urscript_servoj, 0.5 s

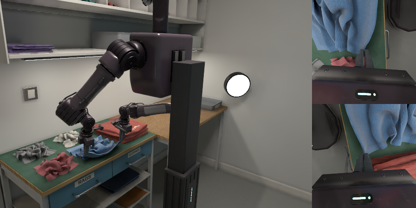R joints -9 1 -22 89 19 -70 -87, 417 -111 865, 18 0 -98, 98 1 18, 3. L joints 27 36 -61 84 -50 -45 -2, 438 155 866, 18 -4 -98, -94 28 -19, 3. Torso joints 945. Base. Camera -584 894 1517, 56 -78 -28, -80 -59 3
servoj([-0.1503, 0.0121, -0.3795, 1.5618, 0.3259, -1.2234, -1.5242]) # right
rq_move(249) # right
servoj([0.4749, 0.6284, -1.0614, 1.4727, -0.8732, -0.7916, -0.0379]) # left
rq_move(249) # left
set_torso([0.945])
set_base([0.000, 0.000, 0.0000])

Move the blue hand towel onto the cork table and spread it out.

servoj([-0.2158, 0.1028, -0.4822, 1.7312, 0.4563, -1.1557, -1.4808]) # right
rq_move(248) # right
servoj([0.3912, 0.7330, -1.0368, 1.7043, -0.7145, -0.9199, 0.1101]) # left
rq_move(255) # left
